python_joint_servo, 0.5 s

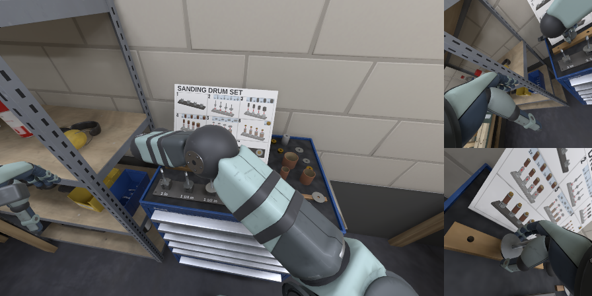R joints 119 -21 25 59 66 -32 36, 607 -94 56, -1 -1 -100, 54 -84 1, 50, tips 13 6 104, 20 68 106, 5 68 105, -8 34 49. L joints 169 45 60 126 73 -23 -12, 399 199 272, 1 -1 -100, -100 0 -1, 81, tips 13 10 103, 18 -89 104, 3 -89 105, -11 -90 102. Torso joints 770. Base. Camera 132 -31 548, 67 -29 -68, -39 -92 0
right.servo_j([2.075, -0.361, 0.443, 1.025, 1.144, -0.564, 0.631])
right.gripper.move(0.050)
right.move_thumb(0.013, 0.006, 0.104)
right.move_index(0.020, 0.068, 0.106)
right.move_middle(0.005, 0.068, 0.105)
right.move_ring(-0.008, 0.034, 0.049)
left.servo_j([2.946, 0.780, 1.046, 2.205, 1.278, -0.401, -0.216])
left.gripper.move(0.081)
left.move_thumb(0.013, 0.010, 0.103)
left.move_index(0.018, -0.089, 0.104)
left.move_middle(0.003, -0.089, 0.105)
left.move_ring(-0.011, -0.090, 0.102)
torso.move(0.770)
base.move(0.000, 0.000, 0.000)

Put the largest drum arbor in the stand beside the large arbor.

right.servo_j([2.369, -0.103, 0.624, 1.560, 1.175, -0.409, 0.748])
right.gripper.move(0.035)
right.move_thumb(0.013, 0.016, 0.104)
right.move_index(0.019, 0.064, 0.105)
right.move_middle(0.005, 0.063, 0.104)
right.move_ring(-0.008, 0.036, 0.047)
